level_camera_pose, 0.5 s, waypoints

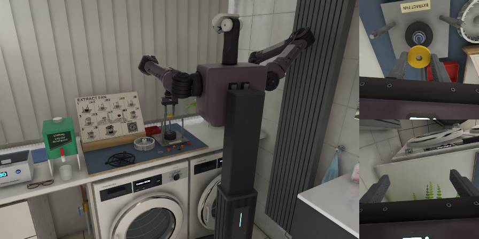R 473 424 1513, 0 100 0, -93 0 -37, 110. L -70 532 1566, 0 100 0, -97 0 -25, 41. Base. Camera 739, 0 34 94, 100 0 0
R618606628500600500407500463110 L483633642500600500403500475041 B500500500

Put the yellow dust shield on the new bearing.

L483650642500600500403500474031
